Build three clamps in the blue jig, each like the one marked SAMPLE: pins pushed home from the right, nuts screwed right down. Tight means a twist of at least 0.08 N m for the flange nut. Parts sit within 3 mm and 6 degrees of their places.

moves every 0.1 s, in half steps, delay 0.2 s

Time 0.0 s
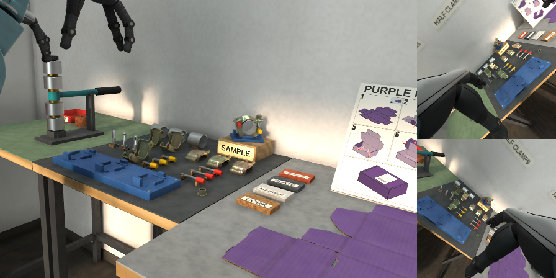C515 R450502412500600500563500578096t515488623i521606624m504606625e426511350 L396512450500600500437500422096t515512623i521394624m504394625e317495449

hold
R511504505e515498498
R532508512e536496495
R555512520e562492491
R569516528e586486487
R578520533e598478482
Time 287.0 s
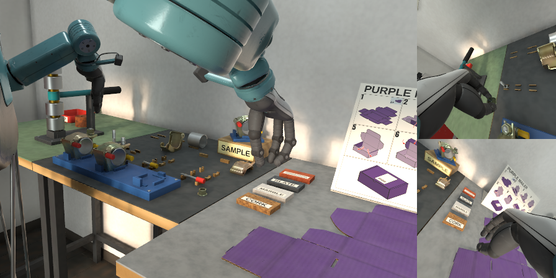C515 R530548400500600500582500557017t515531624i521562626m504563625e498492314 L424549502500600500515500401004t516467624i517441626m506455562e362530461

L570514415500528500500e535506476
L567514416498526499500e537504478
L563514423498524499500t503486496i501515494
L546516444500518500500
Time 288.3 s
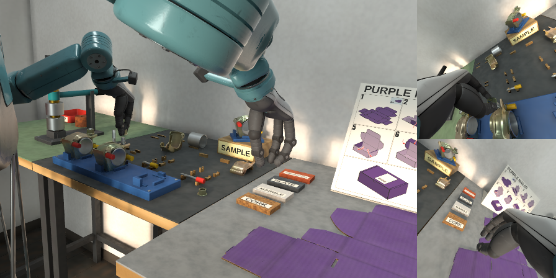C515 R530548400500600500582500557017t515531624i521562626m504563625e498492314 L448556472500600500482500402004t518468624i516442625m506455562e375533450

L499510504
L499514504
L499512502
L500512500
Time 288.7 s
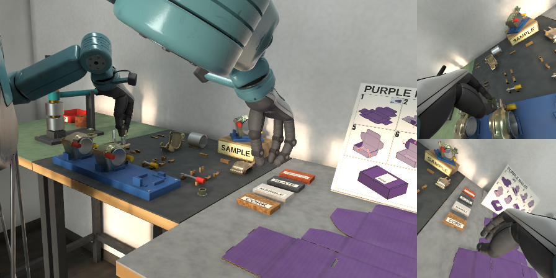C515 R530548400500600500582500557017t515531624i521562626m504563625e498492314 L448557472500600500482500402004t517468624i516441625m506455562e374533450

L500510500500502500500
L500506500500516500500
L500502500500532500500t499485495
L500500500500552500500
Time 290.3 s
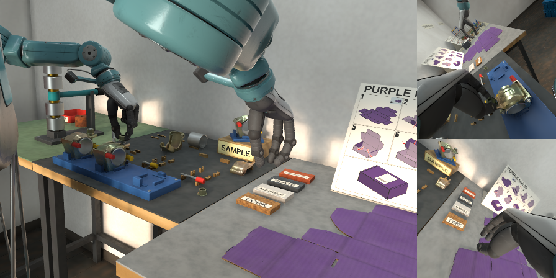C515 R530548400500600500582500557017t515531624i521562626m504563625e498492314 L448560472500600500411500546004t516468624i516441625m506455562e359507490

L501500498500616500500
L499500498500616500500
L499500498501616502500
L498500499503616503500
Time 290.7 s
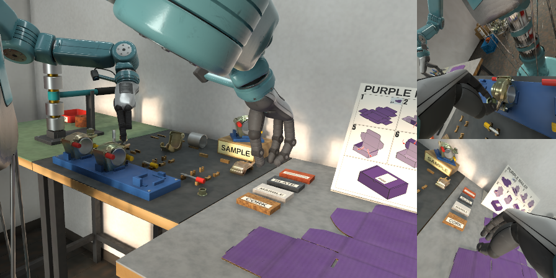C515 R530548400500600500582500557017t515531624i521562626m504563625e498492314 L448560471501600500483500599004t516468624i516441625m506455562e378504491

L498500499504614501500e587466475
L498498499502602501500e571452487
L498498499502588501500e555448496
L499500502502568501500t499485495i503515494e540458496
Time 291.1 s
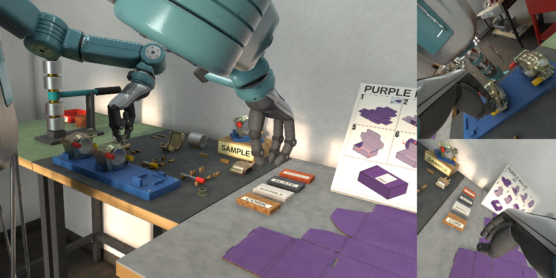C515 R530548400500600500582500557017t515531624i521562626m504563625e498492314 L448560471501600499553500585004t516468624i516441625m506455562e398499486

L499500502502550501500
L499498502502528501500e513486497
hold
hold
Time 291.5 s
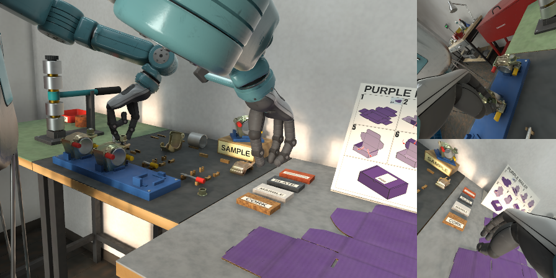C515 R530548400500600500582500557017t515531624i521562626m504563625e498492314 L448560471501600500591499541004t516468624i516441625m506455562e406491485

L502498501500494500500t501488496i502513495
L505496503500486500500t500495499i500506499
L503494503500476500500t500501500i500499500
L501494502500466500500
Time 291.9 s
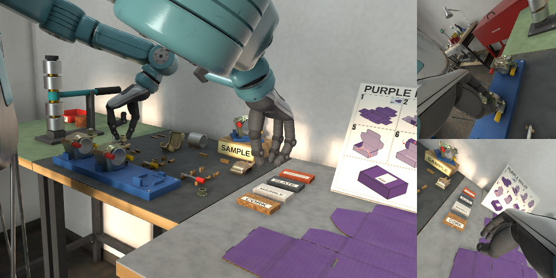C515 R530548400500600500582500557017t515531624i521562626m504563625e498492314 L448560471501600500594499535004t515467624i517441625m506455562e407490485

L499496502500448500500t501501500i500498500
L500498500498430499500t501502500i500498500
L500500500498410499500t501504500i500495500m500500501e446508532
L499500502500396500500t501505500i499494499m500500502
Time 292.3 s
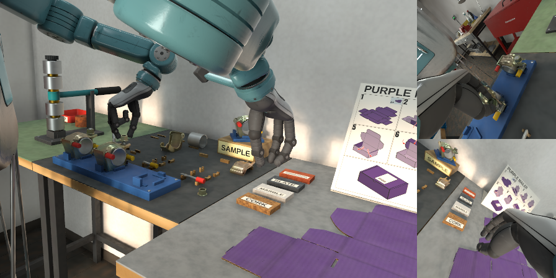C515 R530548400500600500582500557017t515531624i521562626m504563625e498492314 L448559472500600500582499558007t514469624i516439626m506455562e404491487

L499500502500390500500t500503500m500502507
L498500499498388499500t500501500i499498500m500501509
L498500499498386499500m500501508e394502533
L498500499498388499500
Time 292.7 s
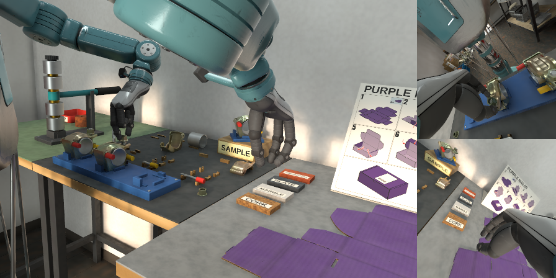C515 R530548400500600500582500557017t515531624i521562626m504563625e498492314 L448559472500600501523499597014t515474624i516433625m506456565e390493494

L498500499499394498500m500500502
L498500499501398498500m500500502
L501500498500404500500
L499500496498408499500e443520489
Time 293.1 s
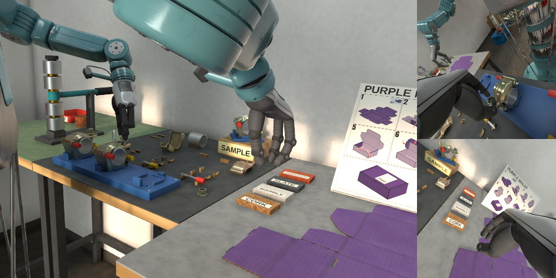C515 R530548400500600500582500557017t515531624i521562626m504563625e498492314 L448559472500600500446500584014t515474624i515432626m506457573e369493499

L500500494498408499500e446556468
L501500498499402498500e456582447
L501500502501394498500
L501500504500388500500
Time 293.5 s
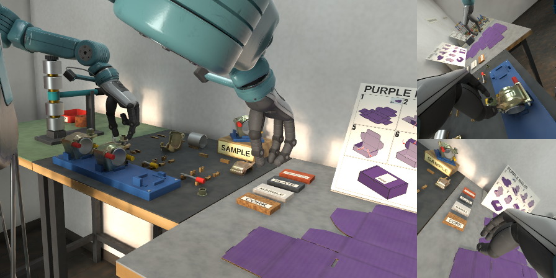C515 R530548400500600500582500557017t515531624i521562626m504563625e498492314 L448559471499600500405499531014t515474624i515432626m506457574e357497497

L501498502500386500500
L500500500500384500500
L501502498502388501500
L501504498501402502500
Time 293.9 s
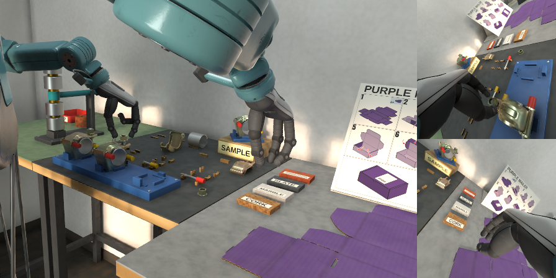C515 R530548400500600500582500557017t515531624i521562626m504563625e498492314 L448558472501600499411500455014t515474624i515432626m506457574e356514484

L499506498501418502500
L499506498501438502500
L499504496501458502500
L501502498499480502500
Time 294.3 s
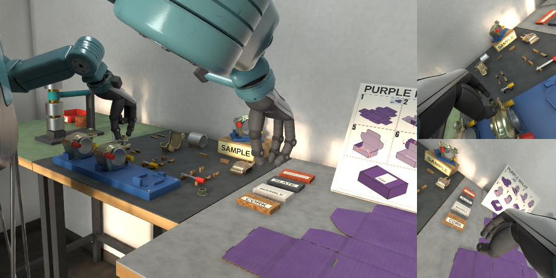C515 R530548400500600500582500557017t515531624i521562626m504563625e498492314 L448559472502600499463500407014t515474624i515432626m506457574e369526468

L500502500499494502500
hold
hold
hold
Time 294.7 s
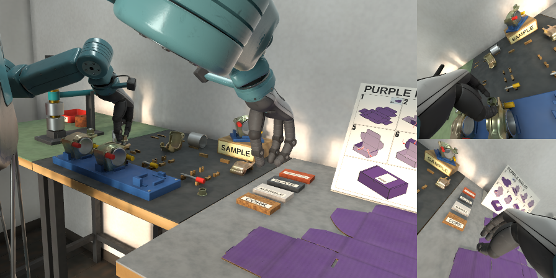C515 R530548400500600500582500557017t515531624i521562626m504563625e498492314 L448559471501600500482500402014t515474624i515432626m506457574e373528463

hold
L502500501
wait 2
Li500501500
L502500501t500496500i500505500
L502500499500504500500
L502500499500518500500t500496500i500506500
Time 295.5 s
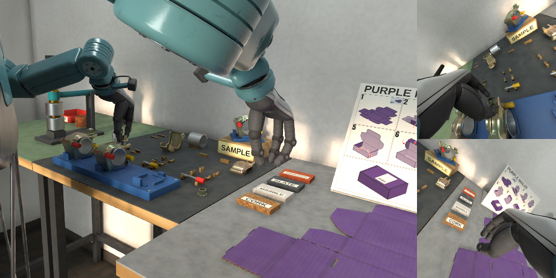C515 R530548400500600500582500557017t515531624i521562626m504563625e498492314 L448559472500600500481500402014t515474624i515433626m506457574e374528463

L500500500500534500500t500496500i500506500
L498500499500552500500i500506500e459482545
L500500500500570500500t500499500i500503499
L499502502500590500500t500496499i501507498m500500499
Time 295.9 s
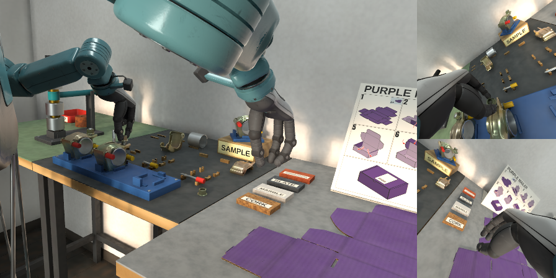C515 R530548400500600500582500557017t515531624i521562626m504563625e498492314 L449559472500600500469500405006t515469624i515439626m506457574e371527465

L500502500500606500500t500489497i502512496m500500497
L498502499500614500500t501484495i503516494e443422584
L498502499498614499500m500500497
L499500502498610501500t501484495i503516494m500500497
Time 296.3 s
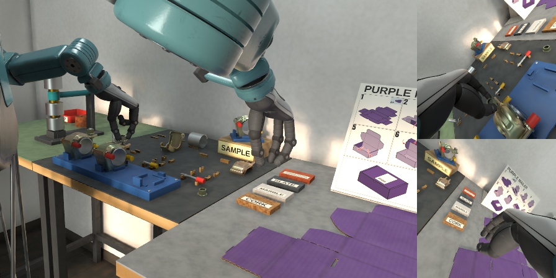C515 R530548400500600500582500557017t515531624i521562626m504563625e498492314 L449560472500600501419500441005t516469624i516441626m506457573e359519479

L500500500498606499500m500500497e516412566
L499500502498598499500m500500497e536410561
L500500506498588499500e545430541
L500500506500586500500m500500497
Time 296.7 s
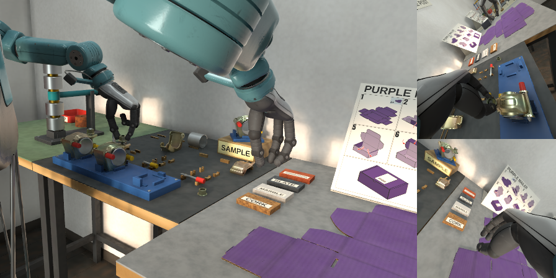C515 R530548400500600500582500557017t515531624i521562626m504563625e498492314 L449560471499600501400499508004t516468624i516442625m507457570e356501494

L501500502500592500500
L502500501499602502500
L502500501500608500500m500500497
L502500499500612500500
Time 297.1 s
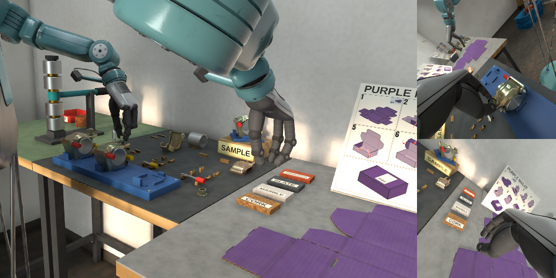C515 R530548400500600500582500557017t515531624i521562626m504563625e498492314 L448560472500600501426499567004t515468624i517442625m507457567e366493499

L501500498500614500500
L501500498500616500500t502484495m500499499e606488465
L502500501502616501500
L502500501504612501500
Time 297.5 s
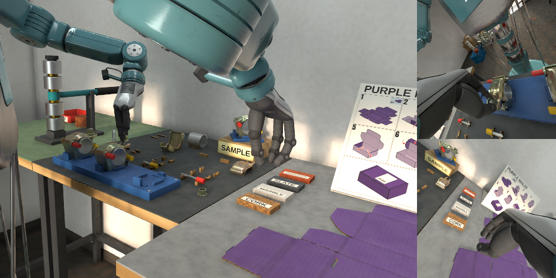C515 R530548400500600500582500557017t515531624i521562626m504563625e498492314 L449560472501600500496500600004t515468624i517442625m507456564e386494495

L502500501502600501500
L502500501502586501500
L502500501502566501500
L502500501502548499500
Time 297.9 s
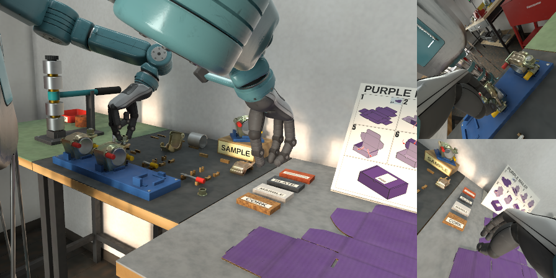C515 R530548400500600500582500557017t515531624i521562626m504563625e498492314 L448560472500600499575500566004t516468624i517442625m507456563e403491487

L502500501502526499500
hold
hold
L502500501500494500500t501487496i501512496
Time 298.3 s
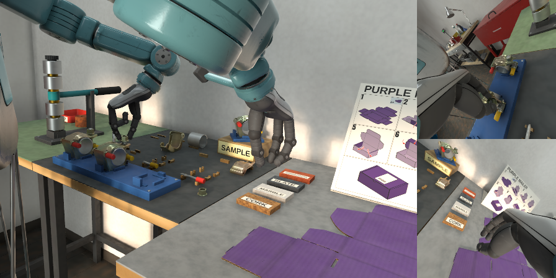C515 R530548400500600500582500557017t515531624i521562626m504563625e498492314 L449560472500600500594500534004t516468624i517442625m507456563e408490484

L502500501500488500500t500495499i500505499e499494504
L501498502500478500500t500501500i500499500
L499496502500466500500
L500496500501450498500t501502500i501499500
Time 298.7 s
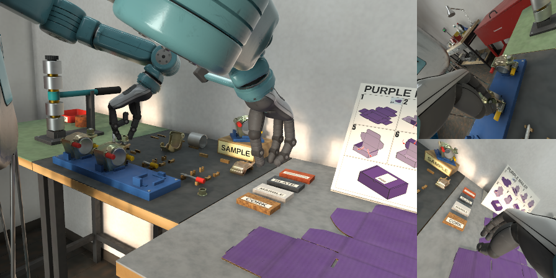C515 R530548400500600500582500557017t515531624i521562626m504563625e498492314 L449560472500600500593500538005t516468624i516441626m507456563e408490484

L500496500501436498500t501502500i500498500
L498498499500418500500t500505500i499494500m500500501
L500500500500402500500i499493499m500500504e435510537
L499502502498396499500t499502500i499495500m500501504
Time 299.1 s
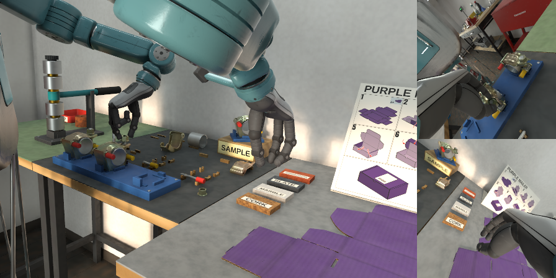C515 R530548400500600500582500557017t515531624i521562626m504563625e498492314 L449559472501600500574499567008t516471624i517439626m507456563e403491487

L498500501498396499500m500502508
L498500499498394499500m500501507
L500500500500394500500e400496528
L500500500501394498500
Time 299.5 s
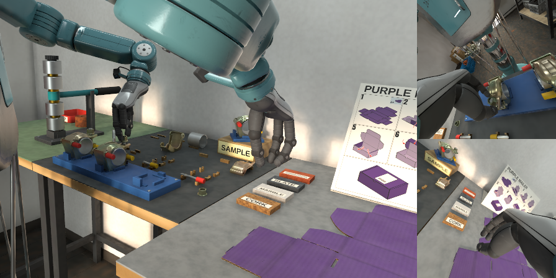C515 R530548400500600500582500557017t515531624i521562626m504563625e498492314 L449559472500600501510499599015t515474624i516432626m507457568e387493495

L498500499499396498500m499499502
L498500499499400498500
L499500498498406499500e439510497
L500500494498408499500e444544475
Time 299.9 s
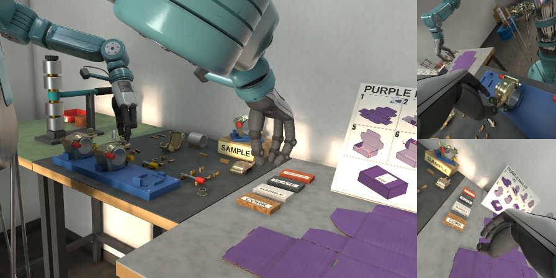C515 R530548400500600500582500557017t515531624i521562626m504563625e498492314 L449559472500600501438499578014t515474624i515432626m507457573e368492499

L499500496500406500500e450574454
L500500500501402498500e466580446
L499500504501396498500
L501500502500394500500
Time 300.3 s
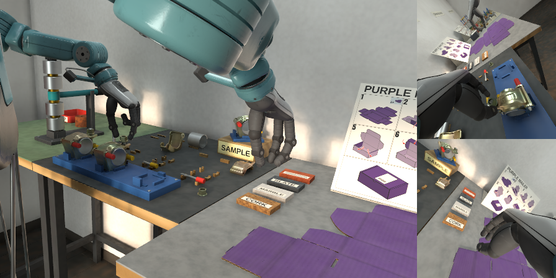C515 R530548400500600500582500557017t515531624i521562626m504563625e498492314 L448559471499600500402499522015t515474624i515432626m506456574e356500495

L502500501500392500500
L500502500502392501500
L500502500502392501500
L499504498501400502500
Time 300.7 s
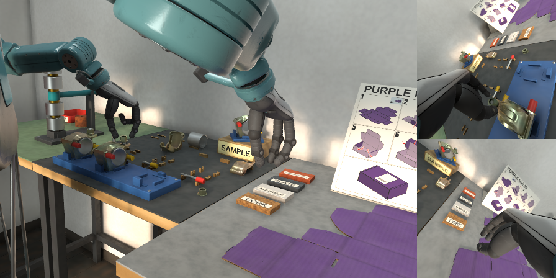C515 R530548400500600500582500557017t515531624i521562626m504563625e498492314 L449559472501600499414500449015t515474624i515432626m506456574e357516482

L499506496499414502500
L499506496499434502500e558518451
L501504496501452502500
L501502498501468502500
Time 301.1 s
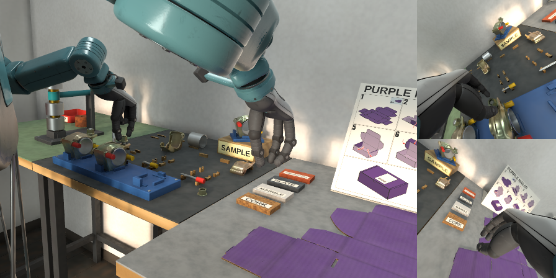C515 R530548400500600500582500557017t515531624i521562626m504563625e498492314 L449559472501600500469500405015t515474624i515432626m506456574e370527466

hold
hold
L500502500499496502500
L500502500500492500500
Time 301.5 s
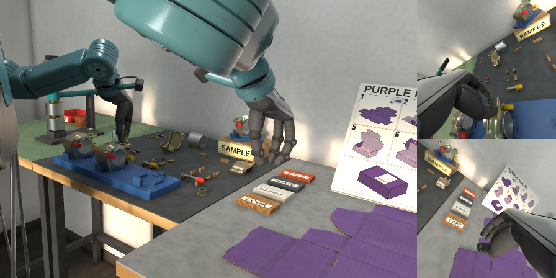C515 R530548400500600500582500557017t515531624i521562626m504563625e498492314 L449560472501600500494500400015t515474624i515432626m506456574e377528461

L501502498500490500500
L499502498500492500500
L498502499
hold
